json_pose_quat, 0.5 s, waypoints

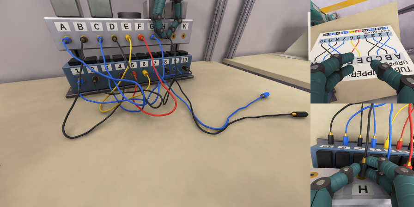R 592 -216 176, 0 9 -100, -15 98 8, 7, tips 0 -11 144, 12 14 146, -12 12 147. L 261 454 363, -1 1 -100, 30 95 1, 27, tips 0 22 146, 12 -21 147, -12 -21 147. Base. Head -20 35. Camera 188 -30 199, 77 -28 -58, -34 -94 0
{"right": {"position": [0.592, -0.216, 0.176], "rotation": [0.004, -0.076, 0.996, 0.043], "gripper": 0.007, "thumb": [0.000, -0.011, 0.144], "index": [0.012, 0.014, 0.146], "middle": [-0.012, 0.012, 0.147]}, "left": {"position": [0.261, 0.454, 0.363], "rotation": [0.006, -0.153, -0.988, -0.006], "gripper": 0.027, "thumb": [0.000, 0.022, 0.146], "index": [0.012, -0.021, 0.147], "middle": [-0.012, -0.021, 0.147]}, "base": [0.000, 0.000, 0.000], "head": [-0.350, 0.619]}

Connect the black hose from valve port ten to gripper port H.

{"right": {"position": [0.608, -0.218, 0.178], "rotation": [0.012, -0.074, 0.996, 0.043], "gripper": 0.000, "thumb": [0.000, 0.006, 0.136], "index": [0.012, -0.001, 0.140], "middle": [-0.012, -0.004, 0.140]}, "left": {"position": [0.264, 0.454, 0.362], "rotation": [0.007, -0.153, -0.988, -0.006], "index": [0.012, -0.021, 0.146], "middle": [-0.012, -0.022, 0.146]}}
